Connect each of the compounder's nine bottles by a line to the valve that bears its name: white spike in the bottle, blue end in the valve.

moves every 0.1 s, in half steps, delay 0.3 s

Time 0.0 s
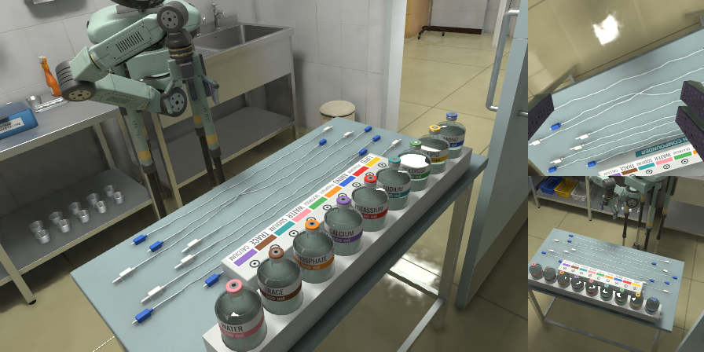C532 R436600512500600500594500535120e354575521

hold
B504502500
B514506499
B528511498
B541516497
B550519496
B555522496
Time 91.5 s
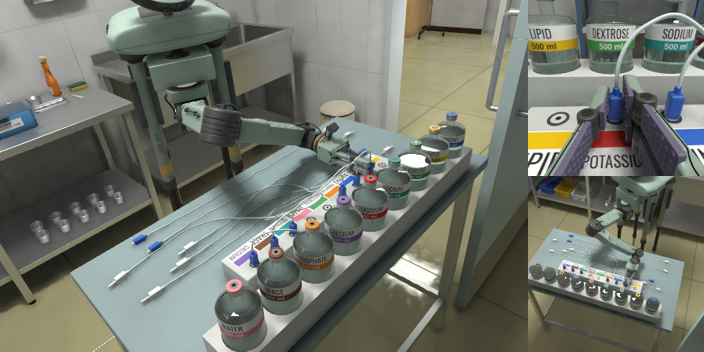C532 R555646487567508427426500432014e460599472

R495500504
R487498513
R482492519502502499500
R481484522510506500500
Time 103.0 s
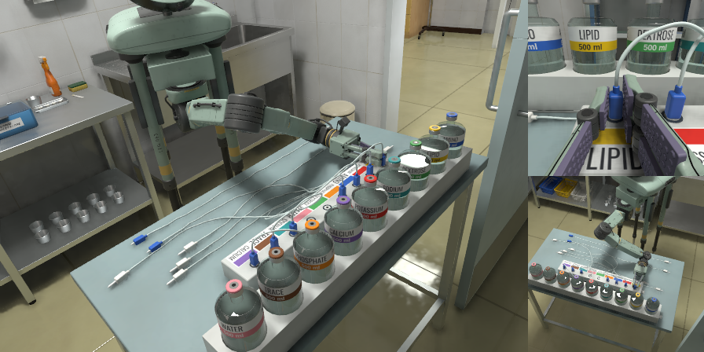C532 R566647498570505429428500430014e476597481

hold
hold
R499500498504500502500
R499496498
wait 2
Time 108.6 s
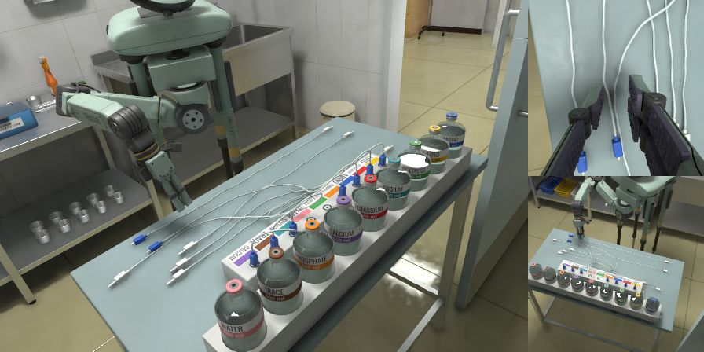C532 R423645459526596494565478428026e343591527

R440510471501498527500e503512475
R460512481500498520500
R477514487501498514500
hold
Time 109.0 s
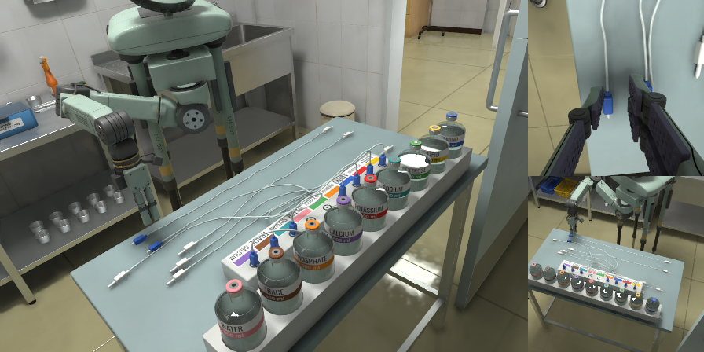C532 R403647452503600494568494427026e344591525

R500502497
hold
hold
hold
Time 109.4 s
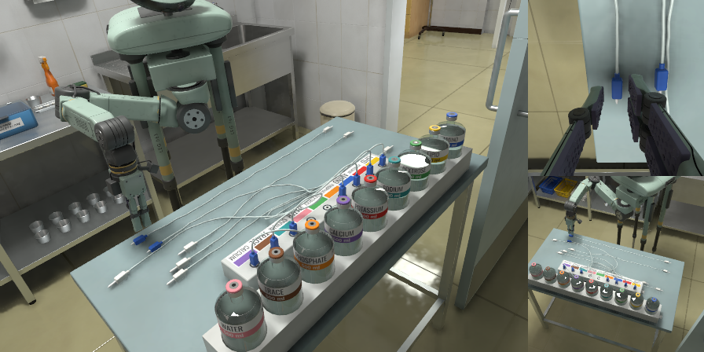C532 R399649450495600495569500428026e344591522

hold
hold
R503502500
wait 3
R498524497
R496548495
R498550497498500501500
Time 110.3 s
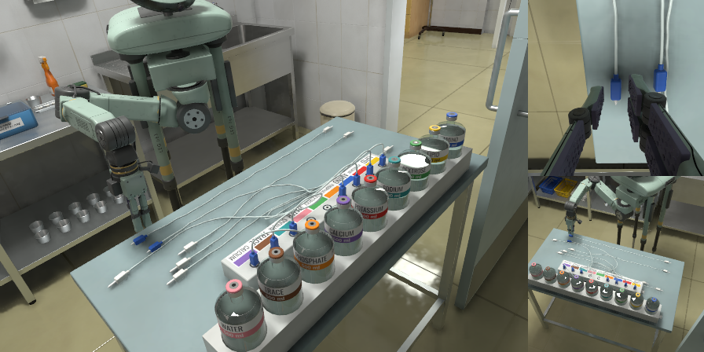C532 R399649450495600495569500428026e345591522

R499538498
R497526500
R499516498
hold
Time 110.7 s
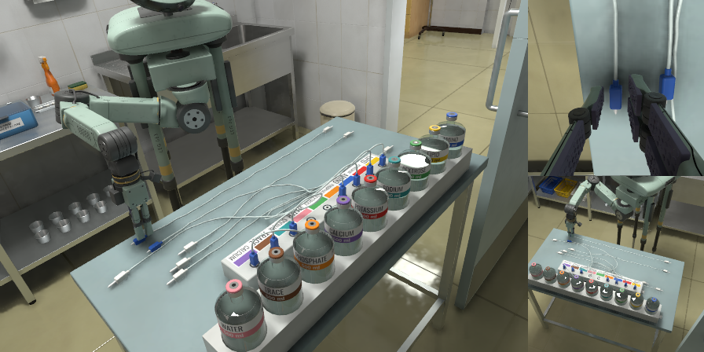C532 R399657449494600495569500428026e344595521

hold
R500500500500500500474
hold
hold
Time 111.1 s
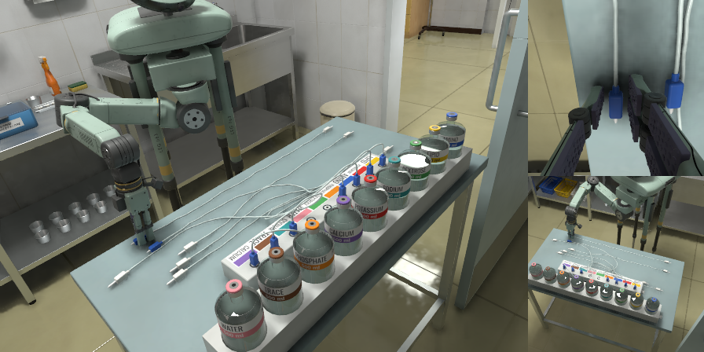C532 R399661449494600494569500428026e343596521

hold
hold
hold
hold
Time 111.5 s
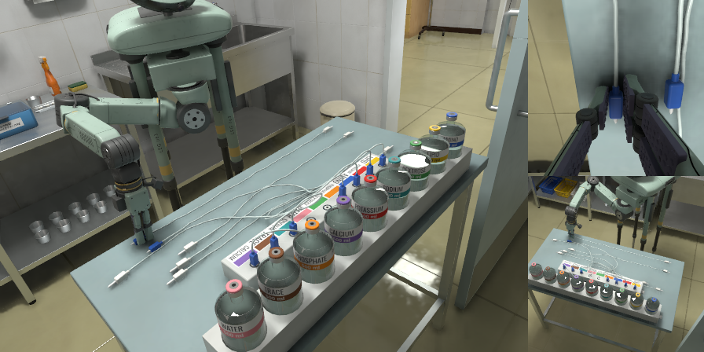C532 R399661449494600494569500428015e343596521

hold
hold
hold
R498498501
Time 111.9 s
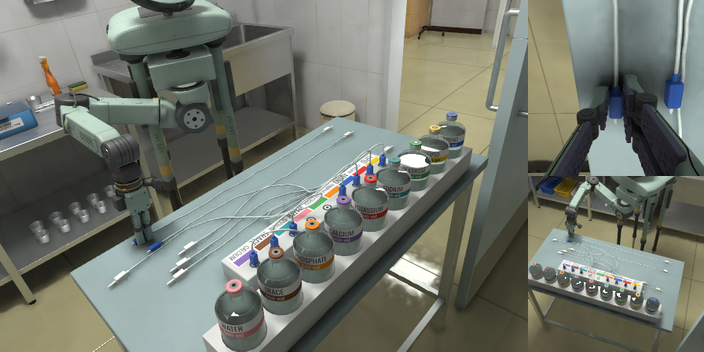C532 R399661449494600494569500428014e343596521

hold
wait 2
R505476504505502494500
R515450509511506484500
R530430520514508476500
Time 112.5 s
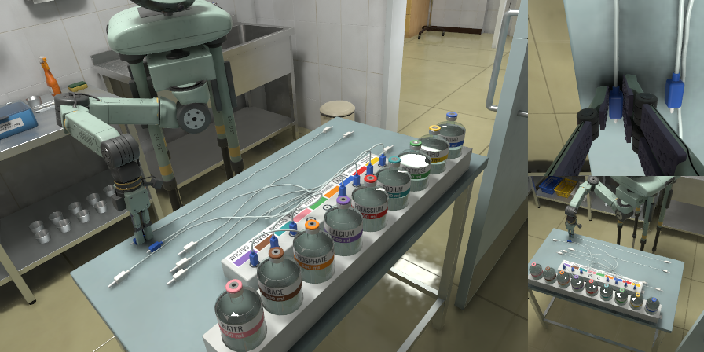C532 R398661449494600494569500428014e343596521

R548422529519508473500
R565420536522508470500
R576428540522508470500
R585436541522508470500
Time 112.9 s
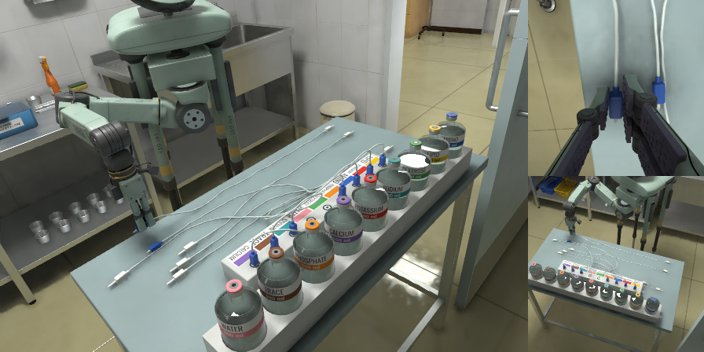C532 R403649452507600502566497425014e343595522

R587444541524508472500e509500478
R595448541524510469500e510502477
R595454538524512469500e507510477
R597460534524512469500e506514475
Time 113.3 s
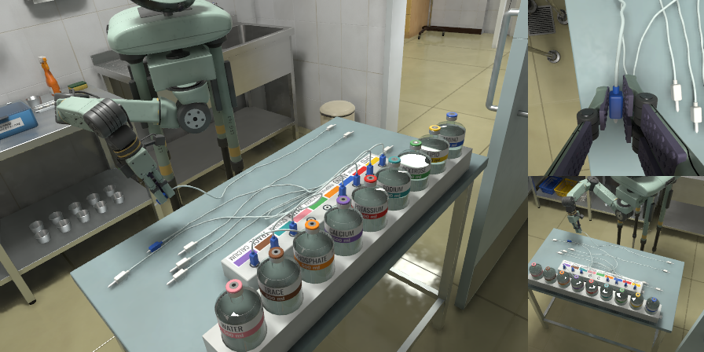C532 R419634460528595516561496421014e345594519

R596464530522512470500
R596468527520514470500
R596470522521516469500
R595474518521518469500e503530478
